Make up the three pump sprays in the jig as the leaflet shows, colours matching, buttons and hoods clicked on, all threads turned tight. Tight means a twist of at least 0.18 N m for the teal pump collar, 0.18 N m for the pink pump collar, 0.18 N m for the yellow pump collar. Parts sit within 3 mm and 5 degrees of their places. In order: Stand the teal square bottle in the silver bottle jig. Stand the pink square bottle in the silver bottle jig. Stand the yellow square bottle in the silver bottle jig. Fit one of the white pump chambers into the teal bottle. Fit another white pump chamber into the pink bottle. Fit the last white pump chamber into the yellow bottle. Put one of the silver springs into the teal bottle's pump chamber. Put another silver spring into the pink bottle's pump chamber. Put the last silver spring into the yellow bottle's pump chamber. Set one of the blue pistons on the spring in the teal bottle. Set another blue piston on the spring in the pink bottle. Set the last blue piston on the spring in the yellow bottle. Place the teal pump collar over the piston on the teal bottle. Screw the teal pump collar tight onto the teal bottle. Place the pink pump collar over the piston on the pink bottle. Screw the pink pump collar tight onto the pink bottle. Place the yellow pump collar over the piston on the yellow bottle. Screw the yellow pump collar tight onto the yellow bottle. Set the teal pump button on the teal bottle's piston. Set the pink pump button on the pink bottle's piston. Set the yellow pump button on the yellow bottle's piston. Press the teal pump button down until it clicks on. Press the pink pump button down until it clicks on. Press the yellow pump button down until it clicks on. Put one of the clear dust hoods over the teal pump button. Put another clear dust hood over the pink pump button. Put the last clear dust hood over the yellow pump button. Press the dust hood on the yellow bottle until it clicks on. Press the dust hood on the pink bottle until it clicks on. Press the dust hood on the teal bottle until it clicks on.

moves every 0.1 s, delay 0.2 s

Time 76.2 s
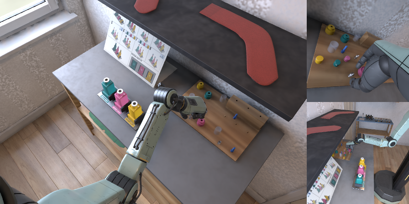C557 R541712372506600502596494528016t519531648i520581650m508552589r487548579e472669282

R500506501t501500500i500499500
R500502500t501504499i501495499m500500499r500500499
Rt500501500i500499500m500500501r500500501
Ri500498500m500500501r500501500
Rt500498501i500501501r500500501
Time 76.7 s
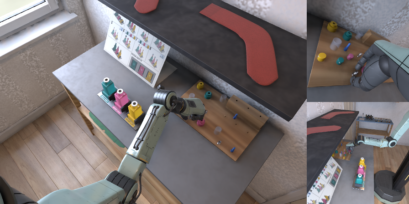C557 R541714373506600502596494528011t520535648i521576650m508552589r487548579e472669282

Rt499502500i500497500
Rt500504500i501495500
Rt500505500i501494500
Rt500504500i500495500
Rt500504500i500495500
Rt500504500i501495500
Rt500504500i501494500
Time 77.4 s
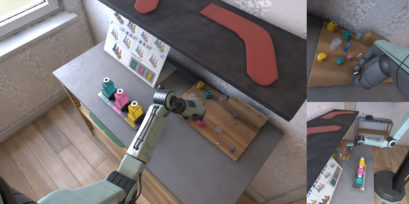C557 R541714373506600502596494528003t520539648i521570650m508552590r487548580e472670282

Rt500502499i500496498m500500499r500500499
Rt501505498i501494497m500500496r500500496
R500498500t501506498
R495488502t501508498i501494498m500500496r500500496
R488477505499499500500m500500496r500500496
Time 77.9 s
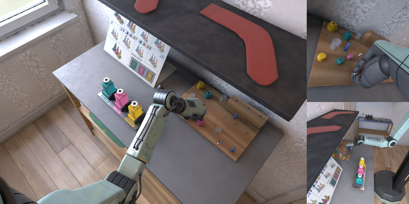C557 R541714373506600502596494528000t519540648i522566650m508553588r487548579e472670282

R473474511497497499500m500500496
R460477516496495498500m500500496r500500497
R452480520495494498500m500500496r500501497
R450482521495494498500
R450484521495493498500
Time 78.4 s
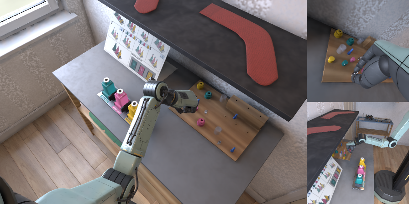C557 R527703378508600498594493533000t519541648i522567650m508553581r487548572e467668287

R450485521495493498500m500501499r500502499
R450485521495494498500
R450485520495494498500
R450485520495494499500
R450485521495494499500
